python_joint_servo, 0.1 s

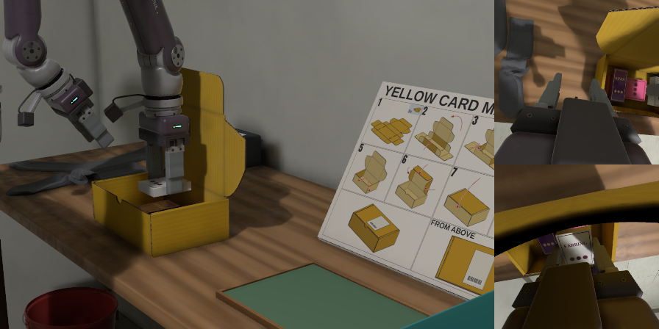R joints -25 48 26 78 -1 29 26, 455 -2 99, -1 -1 -100, 0 -100 1, 56. L joints 9 20 52 109 -7 -38 -1, 434 228 142, 59 1 -81, 1 -100 -1, 56. Torso joints 809. Base. Camera -161 -1139 475, 55 79 -26, 82 -57 -1
right.servo_j([-0.443, 0.844, 0.457, 1.354, -0.012, 0.502, 0.453])
right.gripper.move(0.056)
left.servo_j([0.149, 0.358, 0.910, 1.908, -0.127, -0.667, -0.019])
left.gripper.move(0.056)
torso.move(0.809)
base.move(0.000, 0.000, 0.000)

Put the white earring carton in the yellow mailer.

right.servo_j([-0.446, 0.965, 0.459, 1.266, -0.003, 0.457, 0.447])
right.gripper.move(0.046)
left.servo_j([0.149, 0.358, 0.910, 1.908, -0.129, -0.667, -0.018])
